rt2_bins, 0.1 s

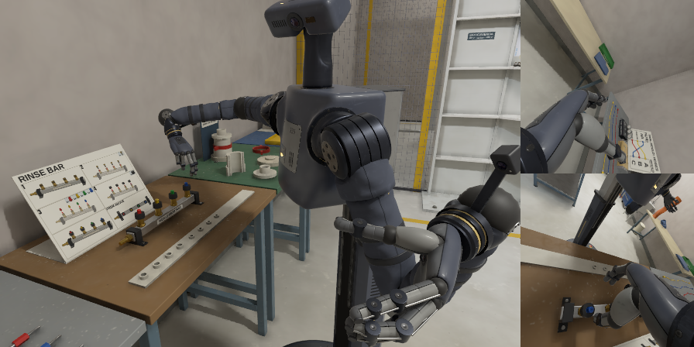R 368 -517 165, 1 -1 -100, -42 91 -1, 65, tips 14 7 124, 24 86 125, 7 87 125, -10 41 63, -22 40 57. L 222 495 362, 95 -30 5, -29 -90 33, 96, tips 15 12 123, 21 -106 124, 4 -106 125, -13 -107 122, -28 -104 102. Base. Camera 385 766 575, -22 -92 -33, -97 25 -3

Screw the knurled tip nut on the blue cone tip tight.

0 121 134 134 127 128 158 81 128 128 128 128 128 128 128 128 128 128 128 128 128 128 128 128 128 128 128 128 128 0 128 128 128 128 128 128 128 128 128 128 128 128 128 128 128 128 128 128
